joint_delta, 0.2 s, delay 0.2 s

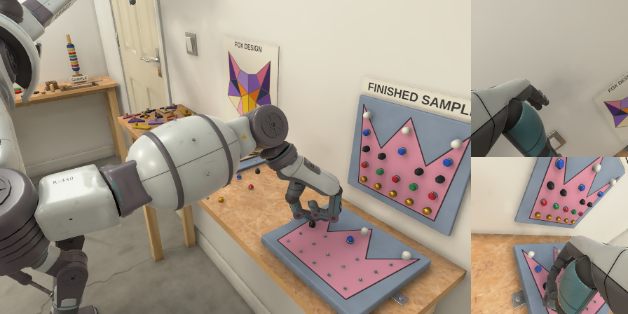R joints 31 73 1 100 45 -71 52, 659 -690 877, -1 0 -100, 77 -64 0, 0, tips 24 49 134, 27 66 136, 9 55 93. L joints 149 46 -72 133 73 -102 80, 561 94 1345, 36 3 -93, -93 1 -36, 119, tips 22 14 152, 30 -130 154, 6 -130 154. Torso joints 410. Base. Camera 249 -1147 1346, 39 80 -46, 89 -45 -3

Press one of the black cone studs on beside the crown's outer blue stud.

R499488490491487512500500t501506497i502492496m500500494 L499497498498498500500500 B500500500
